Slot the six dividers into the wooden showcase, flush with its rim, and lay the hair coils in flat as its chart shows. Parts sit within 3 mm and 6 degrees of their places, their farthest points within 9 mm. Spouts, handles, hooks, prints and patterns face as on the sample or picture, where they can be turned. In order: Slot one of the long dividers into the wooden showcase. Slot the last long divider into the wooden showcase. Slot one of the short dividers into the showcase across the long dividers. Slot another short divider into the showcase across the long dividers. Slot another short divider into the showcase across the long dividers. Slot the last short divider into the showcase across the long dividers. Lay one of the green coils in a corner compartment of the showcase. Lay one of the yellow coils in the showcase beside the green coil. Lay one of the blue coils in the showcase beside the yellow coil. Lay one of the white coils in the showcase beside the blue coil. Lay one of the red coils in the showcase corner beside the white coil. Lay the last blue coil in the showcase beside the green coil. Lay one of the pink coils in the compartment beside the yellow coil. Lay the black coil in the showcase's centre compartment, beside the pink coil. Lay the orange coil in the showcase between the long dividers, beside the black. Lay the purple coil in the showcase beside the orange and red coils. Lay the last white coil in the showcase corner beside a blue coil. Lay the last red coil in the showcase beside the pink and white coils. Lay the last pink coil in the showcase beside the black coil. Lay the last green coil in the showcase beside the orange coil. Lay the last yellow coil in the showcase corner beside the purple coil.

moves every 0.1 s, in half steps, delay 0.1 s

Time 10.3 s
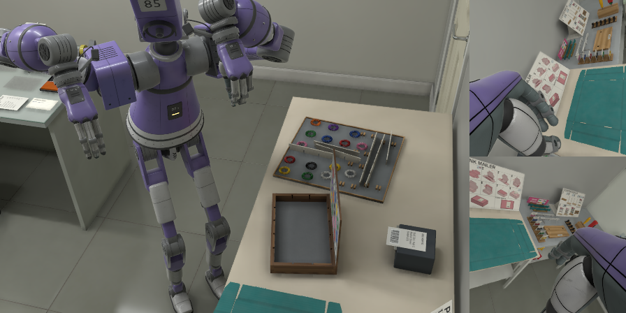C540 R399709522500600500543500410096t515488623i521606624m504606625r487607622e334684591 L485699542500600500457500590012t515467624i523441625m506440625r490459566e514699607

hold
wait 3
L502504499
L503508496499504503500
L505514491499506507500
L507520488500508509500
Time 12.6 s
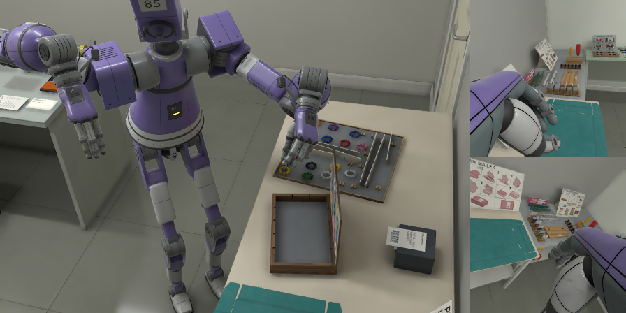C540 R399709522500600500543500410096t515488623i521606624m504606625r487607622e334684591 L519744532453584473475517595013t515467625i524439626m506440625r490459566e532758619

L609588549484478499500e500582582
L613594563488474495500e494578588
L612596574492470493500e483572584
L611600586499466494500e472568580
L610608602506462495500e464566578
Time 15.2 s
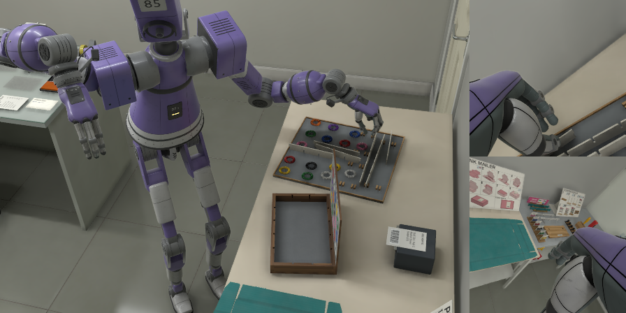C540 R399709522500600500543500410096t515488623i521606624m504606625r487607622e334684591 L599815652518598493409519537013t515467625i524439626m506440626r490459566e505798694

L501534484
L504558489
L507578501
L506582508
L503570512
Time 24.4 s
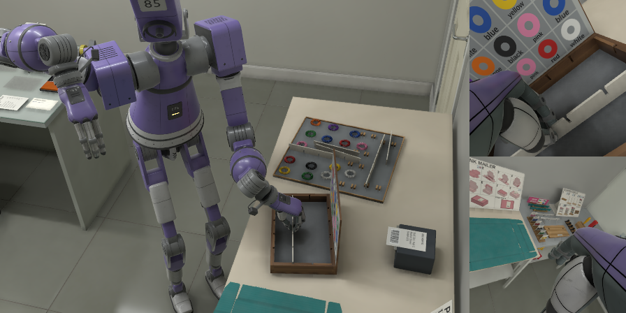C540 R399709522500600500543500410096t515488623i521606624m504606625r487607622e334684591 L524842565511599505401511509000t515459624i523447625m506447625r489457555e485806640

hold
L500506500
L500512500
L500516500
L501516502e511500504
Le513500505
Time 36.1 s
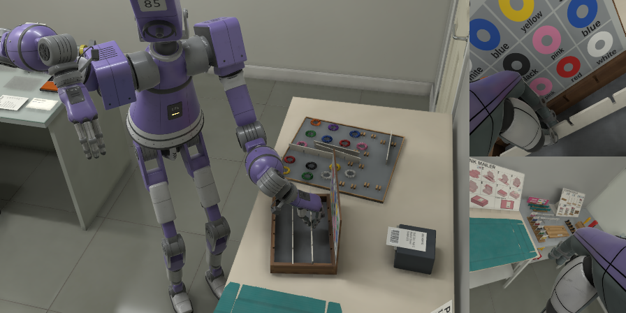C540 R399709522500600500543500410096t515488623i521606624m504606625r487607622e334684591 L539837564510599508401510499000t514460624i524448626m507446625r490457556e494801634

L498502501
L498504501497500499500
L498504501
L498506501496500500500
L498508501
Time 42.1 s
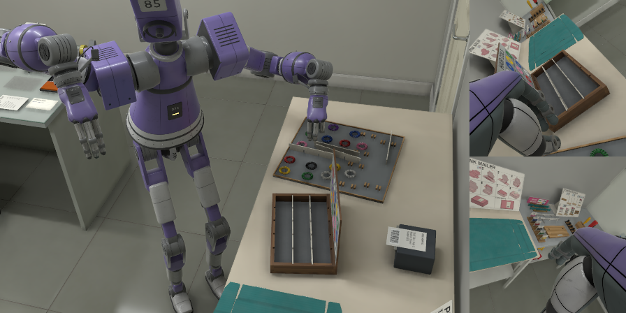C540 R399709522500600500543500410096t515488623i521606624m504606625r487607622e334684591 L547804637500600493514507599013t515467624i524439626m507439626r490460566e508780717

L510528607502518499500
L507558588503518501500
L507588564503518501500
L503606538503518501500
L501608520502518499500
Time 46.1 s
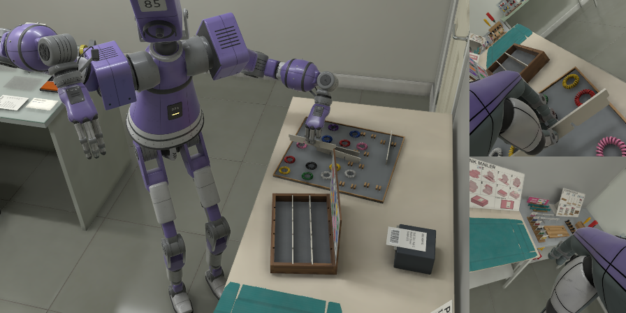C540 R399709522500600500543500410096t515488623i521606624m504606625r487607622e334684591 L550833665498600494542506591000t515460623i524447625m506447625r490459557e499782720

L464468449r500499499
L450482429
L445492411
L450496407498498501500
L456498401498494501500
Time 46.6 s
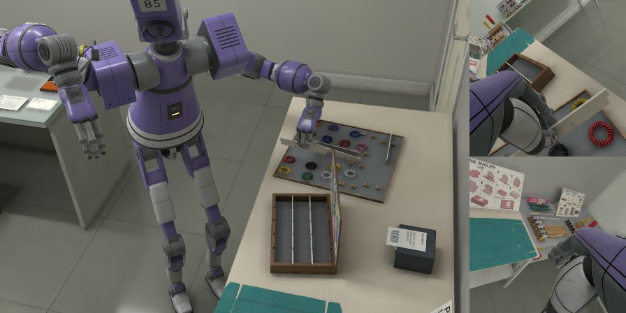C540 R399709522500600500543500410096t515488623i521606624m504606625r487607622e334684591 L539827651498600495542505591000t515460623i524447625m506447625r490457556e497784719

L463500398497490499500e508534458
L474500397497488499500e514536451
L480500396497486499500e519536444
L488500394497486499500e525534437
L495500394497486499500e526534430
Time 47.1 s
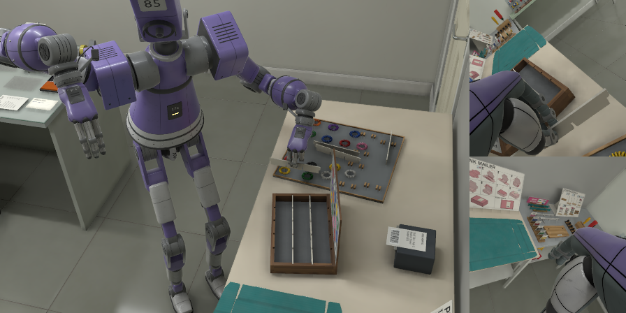C540 R399709522500600500543500410096t515488623i521606624m504606625r487607622e334684591 L530827624499600494534506594000t515460623i524447625m506447625r490457556e500792708

L506500395496484497500e527530422
L514502393498480496500e523530415
L520508399498480496500e516526414
L521518412496482497500t501484493i497510496
L517528438496486497500
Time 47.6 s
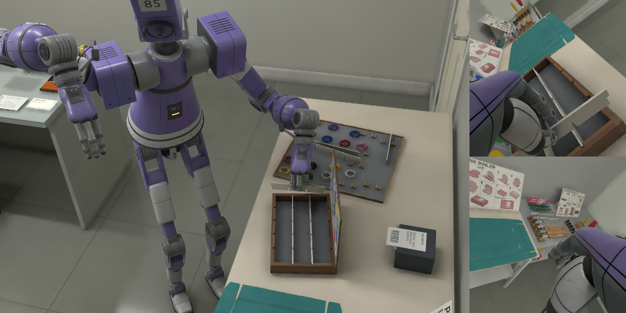C540 R399709522500600500543500410096t515488623i521606624m504606625r487607622e334684591 L531828596502600493519507598000t515460623i524447625m506447625r490457556e507800686

L509534464497490499500
L505526487499494498500
hold
hold
hold
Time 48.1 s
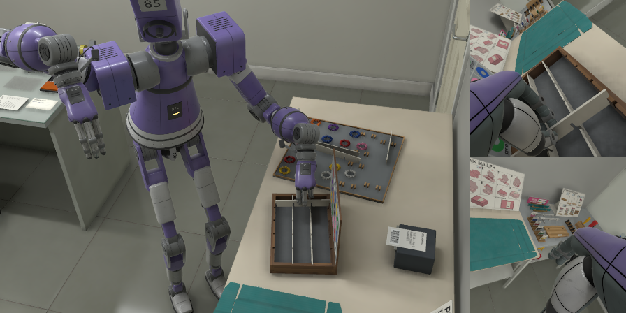C540 R399709522500600500543500410096t515488623i521606624m504606625r487607622e334684591 L534834586504600492511508599000t515461623i523447625m506448625r490457556e505803679

L497502499499500503500
L495506498500502504500
L496512500
L498516501
L500518500
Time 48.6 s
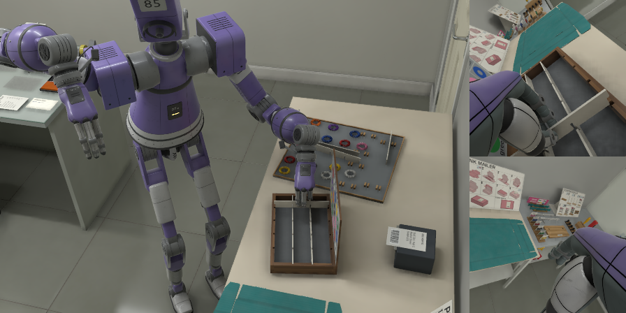C540 R399709522500600500543500410096t515488623i521606624m504606625r487607622e334684591 L533836586502600491512508599000t515461623i523447625m506448625r490457556e505803678

L500516500
L500516500
L500514500
L500510500
L500508500
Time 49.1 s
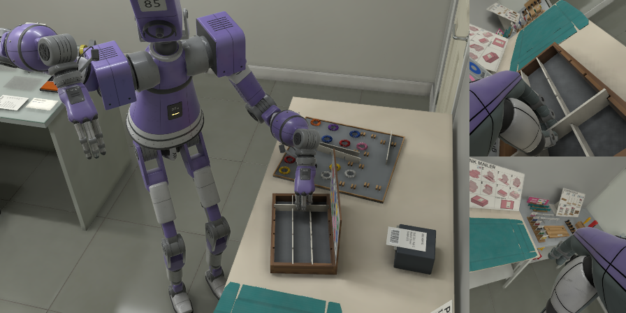C540 R399709522500600500543500410096t515488623i521606624m504606625r487607622e334684591 L533840586502600491512508599000t515461623i523447625m506448625r490457556e504803679

hold
hold
hold
L500506500t502480492i498511495m500510494
L500512500t503470486i497516492m499515491
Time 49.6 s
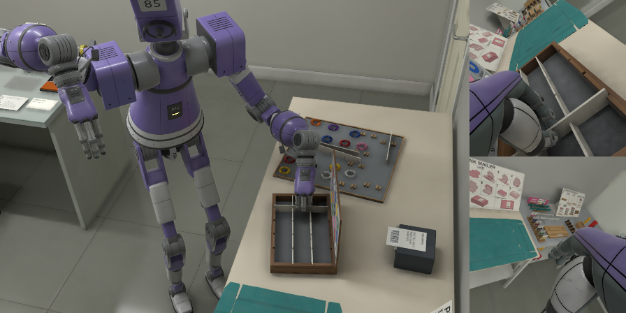C540 R399709522500600500543500410096t515488623i521606624m504606625r487607622e334684591 L533840586502600491512508599000t515460623i523447625m506448625r490457556e504803679

L500516500t504469485
L500516500t504469484i496517492
L498514501
L498514501
L498516501
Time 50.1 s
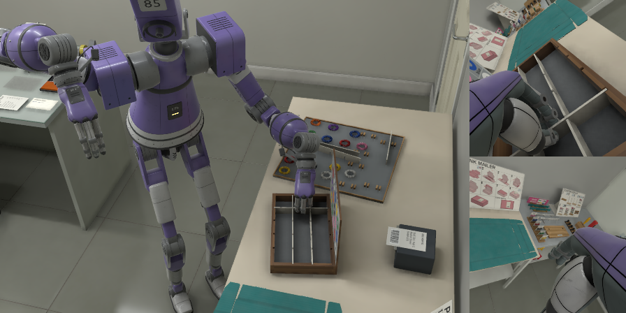C540 R399709522500600500543500410096t515488623i521606624m504606625r487607622e334684591 L533843586502600491511509599000t516460623i526448625m507448624r490457556e503803679

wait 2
L498514501t501483493i495508496m499507496
L498512501t500499500i500500501m500501500
L498508501t500501500i501499500m500499500
L498506501t500501500i501499500m500498500
L501500502t500502500i500498499m500498500
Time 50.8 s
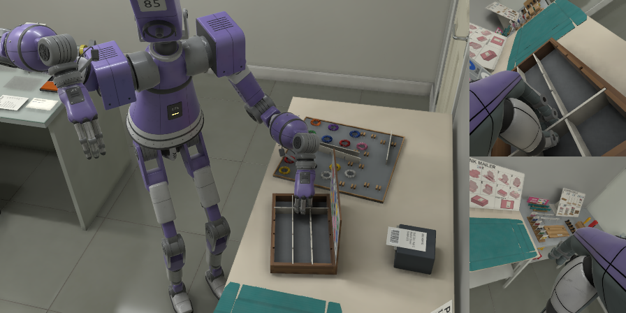C540 R399710522500600500543500410096t515488623i521606624m504606625r487607622e334684591 L533844586502600491512508599000t515462624i527447625m507447624r490457556e503803679

L501494502t500502500i500498500m500497500
L501478502t500505500i500493500m500494500r500501504
L504460507500496500500t500503500i498494500r500502506e504498503
L511446528500488500500m500496501r500503507e498496519
L520444550501480502500i498499500r500501505e492494537
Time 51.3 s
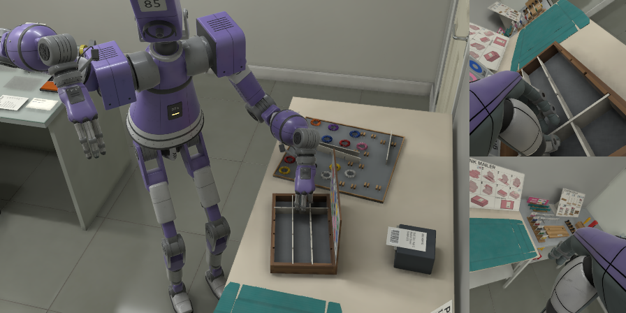C540 R399709522500600500543500410096t515488623i521606624m504606625r487607622e334684591 L533838588502600492510508599011t515467624i526440625m507441624r490459561e504803679

L531462576501474502500m499499501r500500504
L539484592501470502500
L543498601500470500500
L547500600500470500500r500500501
L552500597503470501500e467488547
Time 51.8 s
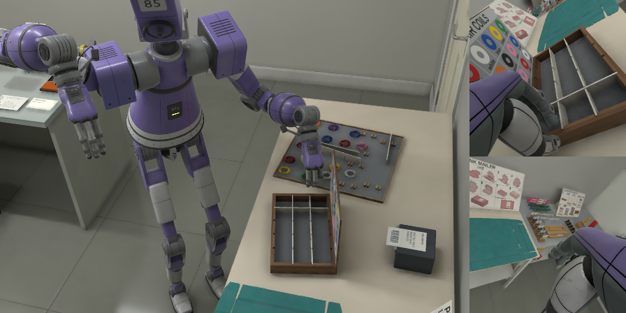C540 R399709522500600500543500410096t515488623i521606624m504606625r487607622e334684591 L543831610503600492485508598012t515467624i524439625m506439625r490460565e499800694

L557500590503470501500
L562502586500468500500
L567502583500464500500
L571502577503462501500
L574502575503462501500
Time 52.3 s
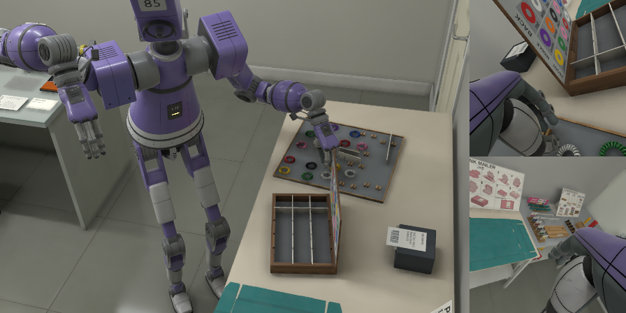C540 R399709522500600500543500410096t515488623i521606624m504606625r487607622e334684591 L560831632504600493456508589012t515467624i524440625m506439625r490460566e493797703

L579500570500462500500e509502496
L579500566500462500500e517502489
L584500563500462500500e527500487
L586498558502464499500e535496485
L589500554502466499500e545492483
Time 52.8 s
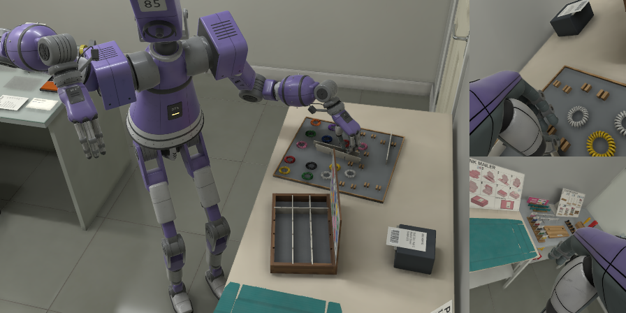C540 R399709522500600500543500410096t515488623i521606624m504606625r487607622e334684591 L582831650505600495428507569012t515467624i524440625m506439625r490460566e497797702

L594500547500470500500e554488478
L602500544500470500500
L603500538502470499500
L603502532502470499500
L599508530502470499500
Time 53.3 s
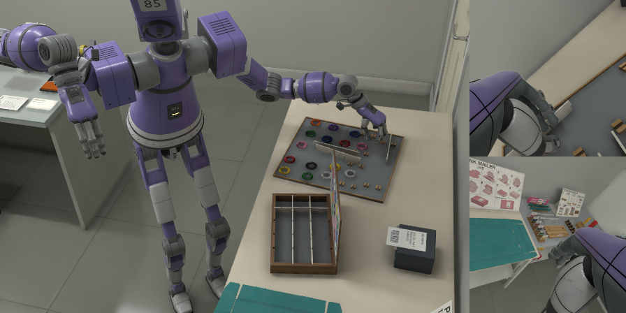C540 R399709522500600500543500410096t515488623i521606624m504606625r487607622e334684591 L608831662505600497412506546012t515467624i524440625m506439625r490460566e512793696

L578522522502474499500
L552532515502482499500
L526524507502490499500
L510508502
hold
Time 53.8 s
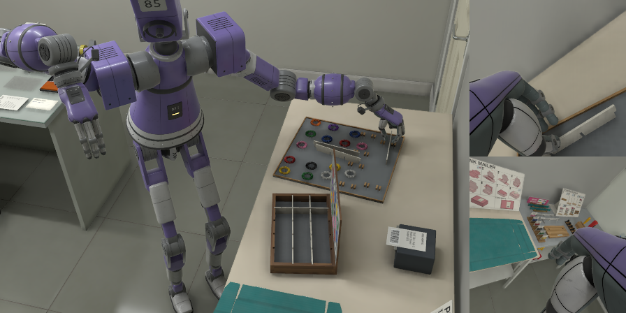C540 R399709522500600500543500410096t515488623i521606624m504606625r487607622e334684591 L623836666505600498405505530012t515467624i524440625m506439625r490460566e524787688

hold
L500510500
L500520500
L500524500
L500524500
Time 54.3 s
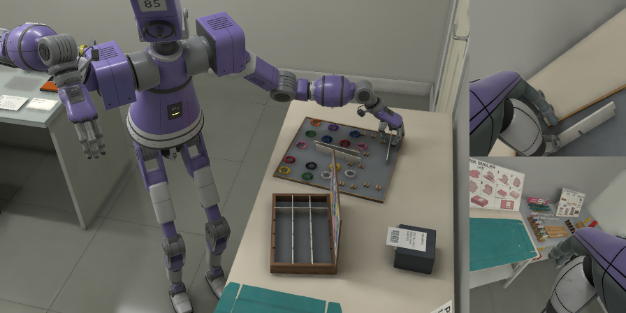C540 R399709522500600500543500410096t515488623i521606624m504606625r487607622e334684591 L623839666506600498405506530012t515467624i524440625m506439625r490460566e524787687

L498524501
L500520500t500499501i499501501m500503500
L500514500t500497501i499504501m500505500
Lt500496500i500505500m500505500
L500502500t500494500i500507500m500505500
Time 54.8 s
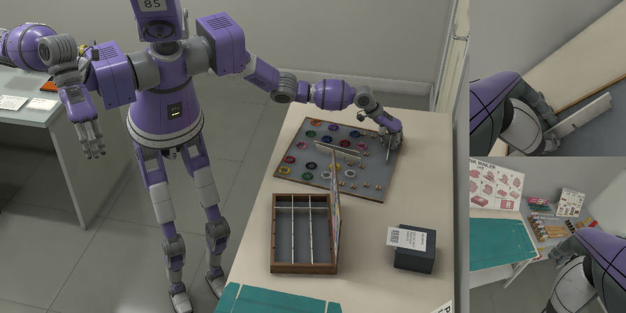C540 R399709522500600500543500410096t515488623i521606624m504606625r487607622e334684591 L622844666506600498405506531008t515465625i523442626m506443626r490460566e525788686

Lt500494500i500506500m500505500
Li500505500m500505500
Lt500496498i499503498m500502498
L500496500t501488495i498506497m500505496r500500498
L500490500t502480492i498509496m499508495r500500497
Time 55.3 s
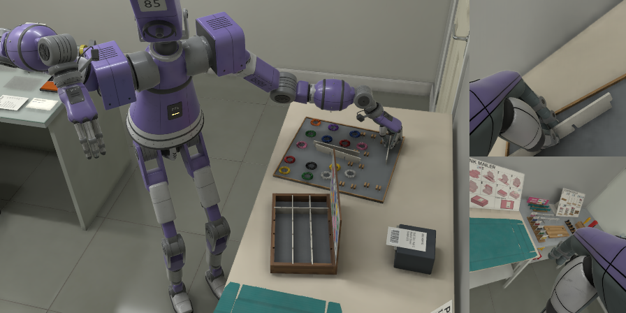C540 R399709522500600500543500410096t515488623i521606624m504606625r487607622e334684591 L622844666506600498405506531000t515462625i524447626m506447625r490460566e525788686

L500478500t502480491i498509496
L500468500t502480492i498510496m499509496r500500497
L500458500r500500497
L500456500t503481492
L500470500r500500497
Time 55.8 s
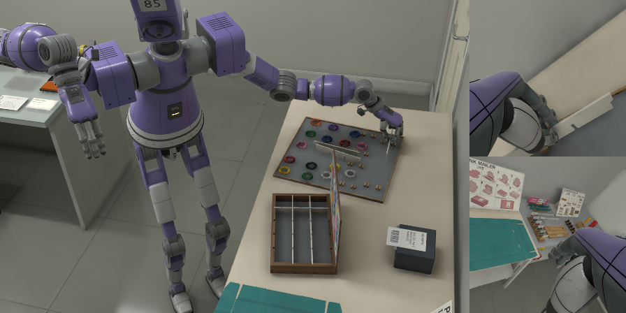C540 R399709522500600500543500410096t515488623i521606624m504606625r487607622e334684591 L622836666506600499405506531000t515460624i525448625m506447625r490459561e524787688

hold
hold
Lm500509495r500499498
L499496498
L489480487500504500500
L473466473500508500500r500499498
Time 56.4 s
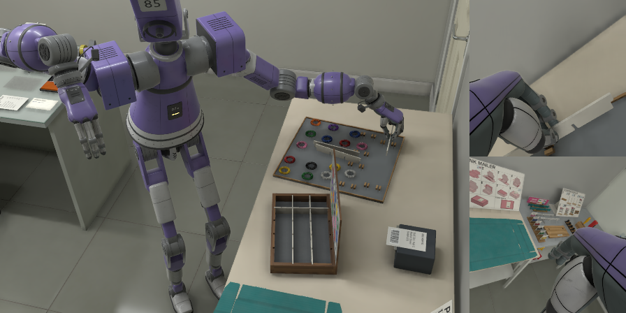C540 R399709522500600500543500410096t515488623i521606624m504606625r487607622e334684591 L622833666506600498405506531000t515460624i525448625m506447625r490459558e524787689

L453468449500510500500
L435482431500512500500
L426494422498514501500
L423498424498514501500e454536492
L414500429500516500500
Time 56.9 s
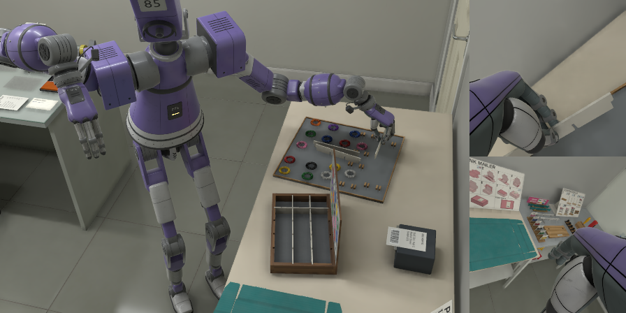C540 R399709522500600500543500410096t515488623i521606624m504606625r487607622e334684591 L609827652506600498408506539000t515460624i525448625m507447625r490458556e516793690

L408500438500516500500
L400500446500520500500
L398502454499524503500
L397502462499528503500
L393502468498532501500
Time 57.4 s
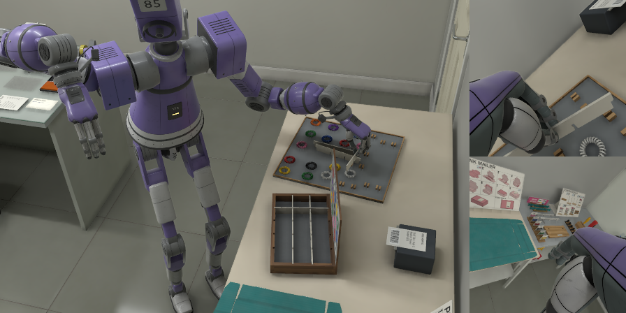C540 R399709522500600500543500410096t515488623i521606624m504606625r487607622e335684591 L584827637506600497416507554000t515460624i525448625m507447625r490458556e502800692

L393500472500532500500
L392500475500532500500
L394502470501530502500e447500524
L395502462499530503500e453500514
L403502447498532501500
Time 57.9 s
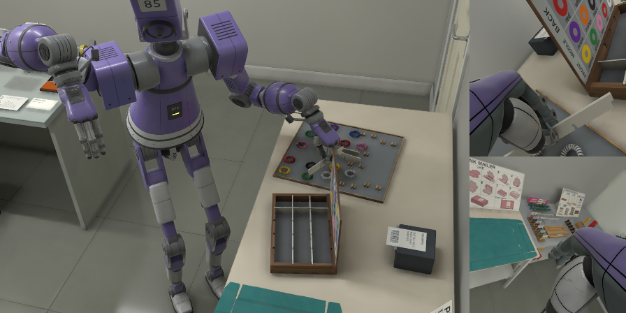C540 R399709522500600500543500410096t515488623i521606624m504606625r487607622e334684591 L555827630506600496434507575000t515460624i525448625m507447625r490458556e487801700

L412502434500532500500
L433500417500532500500
L449500405500534500500
L471500396501536502500
L486500389498536501500e569514422
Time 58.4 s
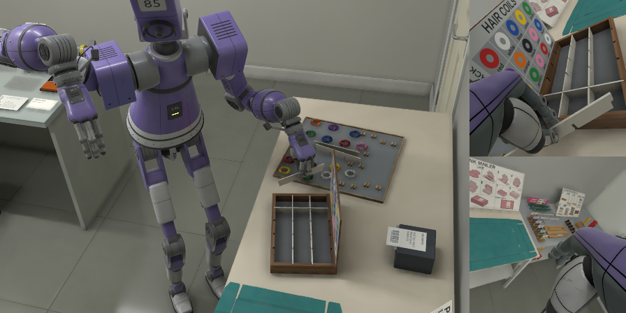C540 R399709522500600500543500410096t515488623i521606624m504606625r487607622e334684591 L534827611504600494459507591000t515460624i525448625m507447625r490458556e486803696

L497500390498534501500e565510415
L502500390498534501500e565502410
L505506393500534500500e559494411
L504518404499532498500
L502530428497526499500
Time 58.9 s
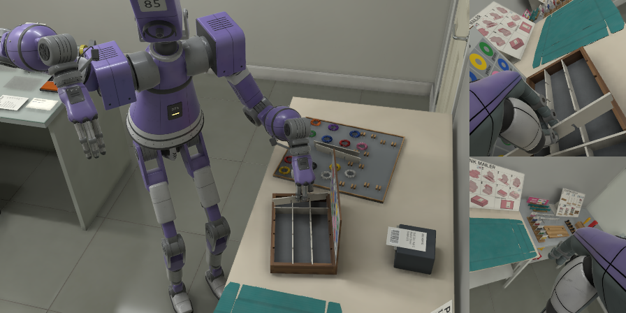C540 R399709522500600500543500410096t515488623i521606624m504606625r487607622e334684591 L532828582502600494489507599000t515460624i525448625m507447625r490458556e503804674

L501536462498518501500
L501524484
hold
L500500500
hold
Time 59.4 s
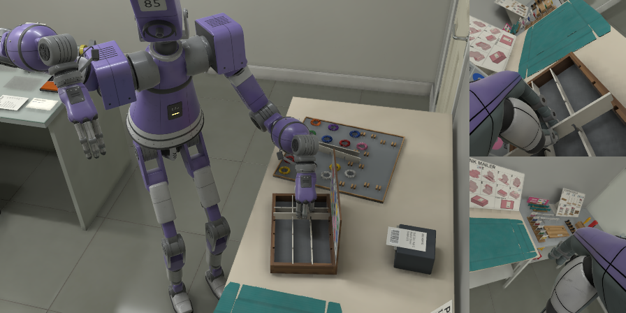C540 R399709522500600500543500410096t515488623i521606624m504606625r487607622e334684591 L532834572501600493504507600000t515460624i525448625m507447625r490458556e507803665

Lt504481492r499499500
L502502499498500501500
L502506499
L501510502
L501514502
L500518500
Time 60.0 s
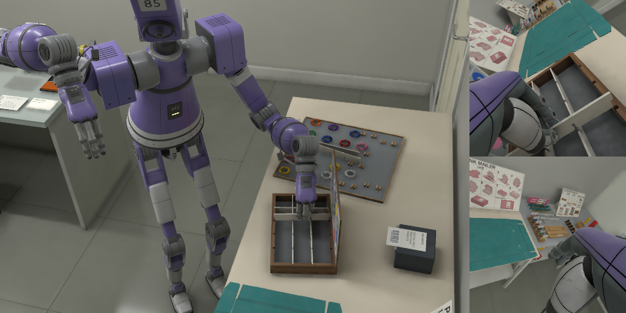C540 R399709522500600500543500410096t515488623i521606624m504606625r487607622e334684591 L532835572501600492504508600000t516460624i525448625m507447625r489457556e506803666

L500518500
L500516500
L500514500
L500512500
L500508500
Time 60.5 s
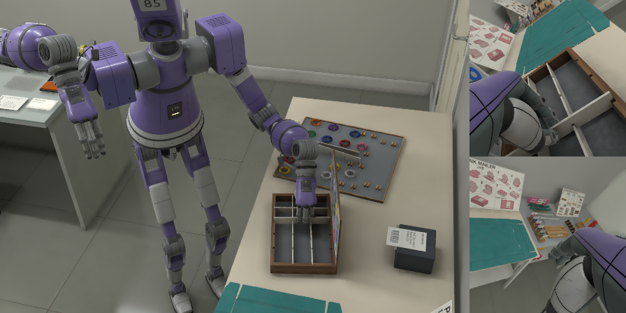C540 R399709522500600500543500410096t515488623i521606624m504606625r487607622e334684591 L532839572501600492504508600000t516460624i525448625m507447625r489457556e506804666

L498508501500502500500
hold
hold
hold
L500500500
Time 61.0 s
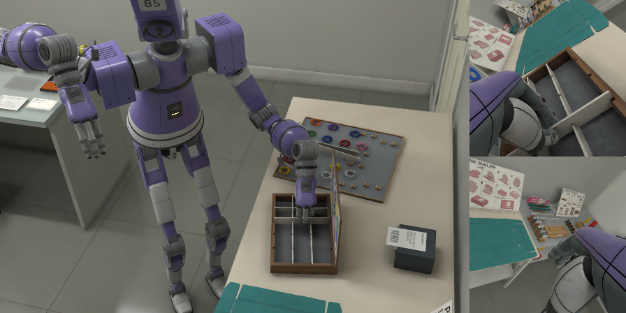C540 R399709522500600500543500410096t515488623i521606624m504606625r487607622e334684591 L532839572501600491505509600000t516460624i525448625m507447625r489457556e506804666

L500490500
L500482500
L500476500
L500478500
L499478498
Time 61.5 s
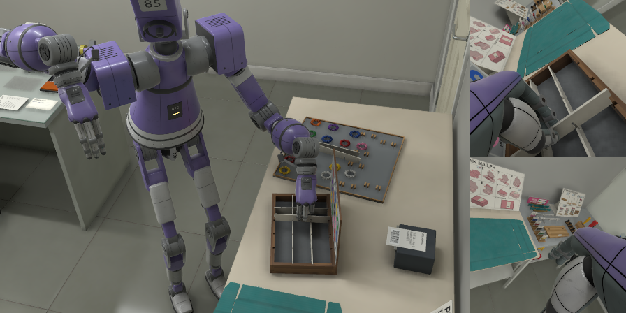C540 R400709522500600500543500410096t515488623i521606624m504606625r487607622e334684591 L532836572501600492505508600000t516460624i525448625m507447625r489457556e507803666

L499486498
hold
hold
L501502502
L501506502499502503500
L501512502
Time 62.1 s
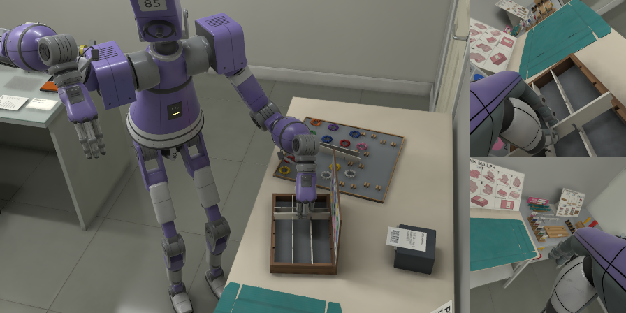C540 R399709522500600500543500410096t515488623i521606624m504606625r487607622e334684591 L532834572501600492505508600000t516460624i525448625m507447625r489457556e507803666

L500516500500502500500
L500518500
L500516500
L500516500
L500514500
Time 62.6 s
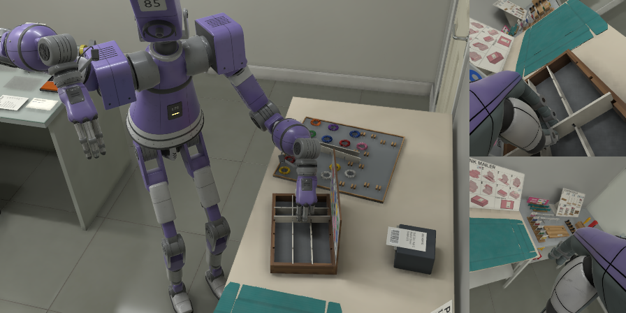C540 R399709522500600500543500410096t515488623i521606624m504606625r487607622e334684591 L532838572500600491506509599000t516460624i525448625m507447625r489457556e507803666

L500512500
L500510500
hold
hold
hold
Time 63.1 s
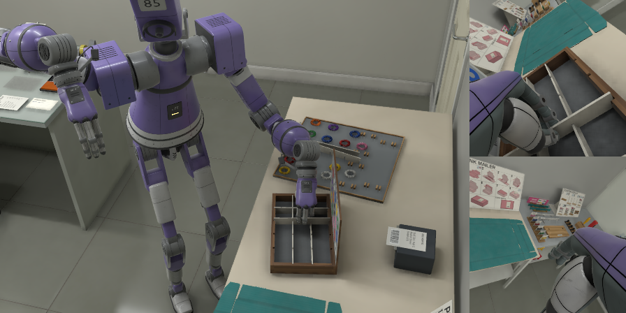C540 R399709522500600500543500410096t515488623i521606624m504606625r487607622e334684591 L532840572500600491506509599000t516460624i525448625m507447625r489457556e507803666

L499506503
L499508503
L498510501
L499506498
hold
L501500497
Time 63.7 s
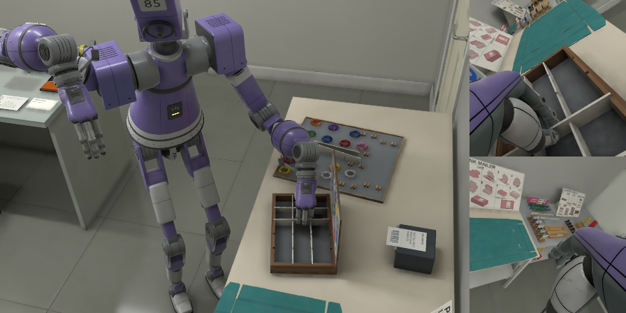C540 R399709522500600500543500410096t515488623i521606624m504606625r487607622e334684591 L532841572500600492506508599000t516460624i525447625m507447625r489457556e506803666

hold
hold
L500504500t503477490i496512495m499510495
L500510500t505467483i495517492m498515492
L500512500t505466482i495518491m498515491
L500514500m497516491
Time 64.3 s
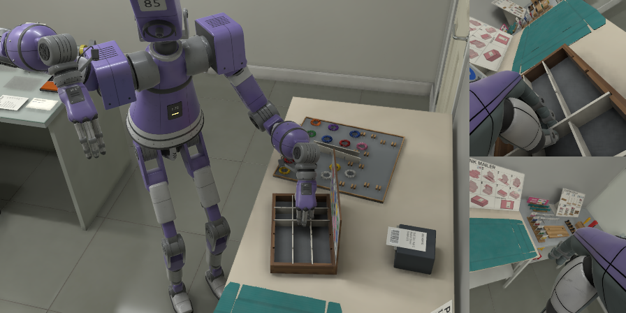C540 R399709522500600500543500410096t515488623i521606624m504606625r487607622e334684591 L532842572500600491506509599000t515460624i520448625m507447625r489457556e506803666

L500514500
L500516500
hold
hold
hold
L500514500t502482492i500509496m498508496
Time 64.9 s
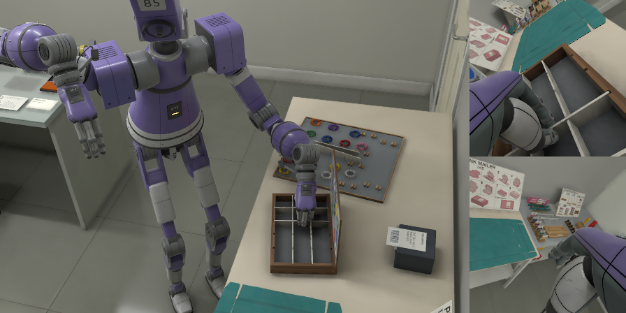C540 R399709522500600500543500410096t515488623i521606624m504606625r487607622e334683591 L532843571500600491506509599000t515460624i520448625m508448624r489457556e506803666

L500512500t500499500i500500501m500501500
L500510500t500501500i500499500m500499500
L500506500t500501500i499498500m501498500
L500500500t500501500i499497500m500498500e494504496
L501492502t500502500i499497500m500498500
L499476503t500505500i501494500m500494500r500502504
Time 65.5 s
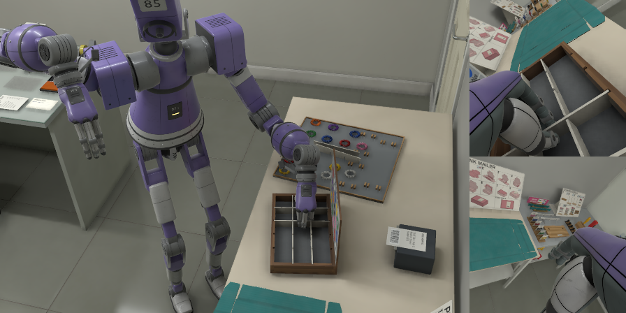C540 R399709522500600500543500410096t515488623i521606624m504606625r487607622e334684591 L532844571500600492506508599002t515463624i520446626m508445625r489457556e505804666

L502460508i502495500r501503506
L506448530t500503500i502495500m499496500r501503507
L508446558r500501506
L512464583i502499500r500500504
L516484601
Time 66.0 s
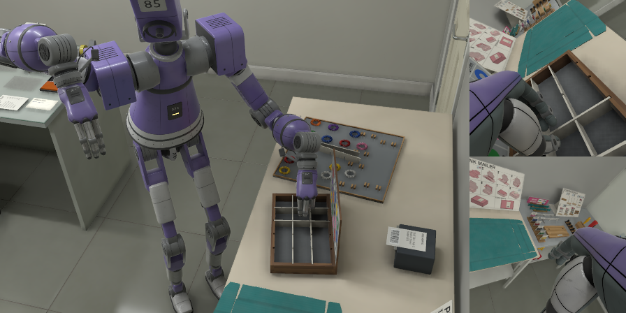C540 R399709522500600500543500410096t515488623i521606624m504606625r487607622e334684591 L533833578500600491506509599013t515467624i522440625m507439625r490460563e508802672

L521496608r500500501e486484589
L525500610r500500501
L529502608498504501500
L533502609496508502500
L538502606494512501500
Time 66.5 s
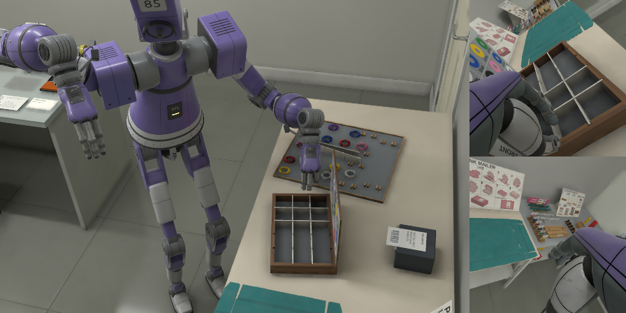C540 R399709522500600500543500410096t515488623i521606624m504606625r487607622e334684591 L539831606500600490507510599013t515468624i524439625m507439625r490460566e505797695

L539502603494514501500e488472553
L544502603494514501500
L545502601495514503500
L550502602492516502500
L553502603492518502500
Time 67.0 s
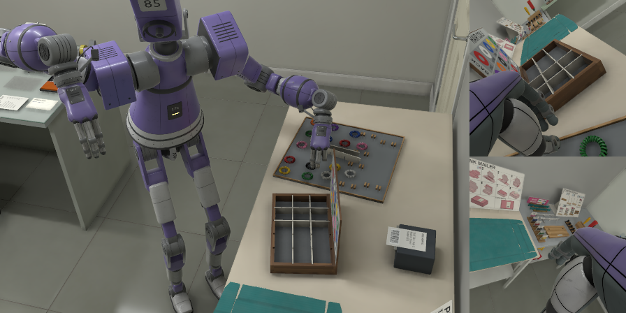C540 R399709522500600500543500410096t515488623i521606624m504606625r487607622e334684591 L551831633497599484519516597013t515468624i524439625m507439625r490460566e503789709

L556502597493520504500
L560502595491520504500
L562504590490520503500
L561510584490522503500
L550524565493518504500
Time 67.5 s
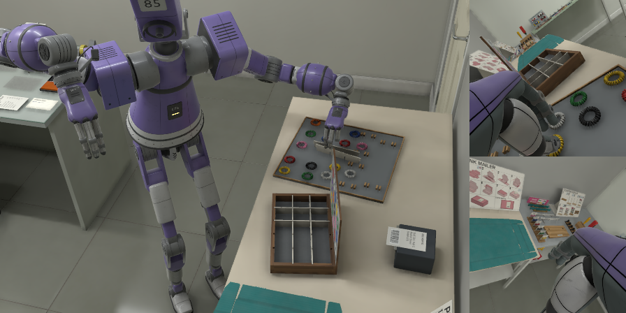C540 R399709522500600500543500410096t515488623i521606624m504606625r487607622e334684591 L566831658491597476534526590013t515468624i524439625m507439625r490460566e514782710

L533534544495514503500
L517526525
hold
hold
hold
